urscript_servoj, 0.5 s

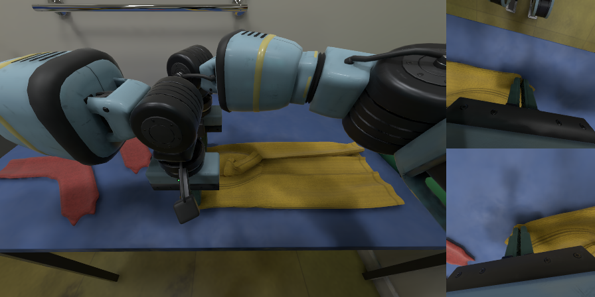R joints 141 -2 -100 66 -74 86 65, 573 59 16, 0 1 -100, 2 -100 -1, 4. L joints 142 26 -93 119 102 -86 93, 418 62 16, 0 0 -100, 0 100 0, 5. Torso joints 212. Base. Head 0 45. Camera 254 0 331, 71 0 -71, 0 -100 0
servoj([2.4685, -0.0318, -1.7411, 1.1547, -1.2924, 1.4974, 1.1412]) # right
rq_move(246) # right
servoj([2.4749, 0.4490, -1.6293, 2.0807, 1.7745, -1.5091, 1.6236]) # left
rq_move(242) # left
set_torso([0.212])
set_base([0.000, 0.000, 0.0000])
set_head([-0.0008, 0.7849])

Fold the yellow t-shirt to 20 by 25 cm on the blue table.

servoj([2.4752, -0.0203, -1.7382, 1.1668, -1.2888, 1.5043, 1.1421]) # right
rq_move(241) # right
servoj([2.4815, 0.4358, -1.6208, 2.0716, 1.7856, -1.5155, 1.6279]) # left
rq_move(255) # left
set_base([0.000, 0.000, -0.0001])
set_head([-0.0029, 0.7842])
